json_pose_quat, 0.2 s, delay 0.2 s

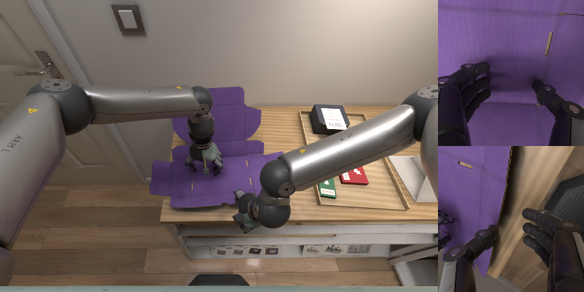R 374 -73 845, 34 16 -93, -84 -40 -37, 34, tips 0 -27 145, 23 25 147, 0 25 147, -23 25 146. L 537 51 829, -1 1 -100, -7 100 1, 60, tips 0 40 145, 23 -38 146, 0 -38 146, -23 -38 146. Base. Head 0 53. Camera 130 -1 1502, 60 0 -80, 0 -100 0
{"right": {"position": [0.374, -0.073, 0.845], "rotation": [0.162, -0.830, 0.524, -0.100], "gripper": 0.034, "thumb": [0.000, -0.027, 0.145], "index": [0.023, 0.025, 0.147], "middle": [0.000, 0.025, 0.147], "ring": [-0.023, 0.025, 0.146]}, "left": {"position": [0.537, 0.051, 0.829], "rotation": [0.004, 0.034, -0.999, -0.003], "gripper": 0.060, "thumb": [0.000, 0.040, 0.145], "index": [0.023, -0.038, 0.146], "middle": [0.000, -0.038, 0.146], "ring": [-0.023, -0.038, 0.146]}, "base": [0.000, 0.000, 0.000], "head": [0.000, 0.920]}

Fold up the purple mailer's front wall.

{"right": {"position": [0.384, -0.074, 0.831], "rotation": [0.174, -0.837, 0.508, -0.105]}, "left": {"position": [0.540, 0.049, 0.811], "rotation": [0.004, 0.045, -0.999, -0.003], "ring": [-0.023, -0.038, 0.147]}, "head": [0.003, 0.920]}
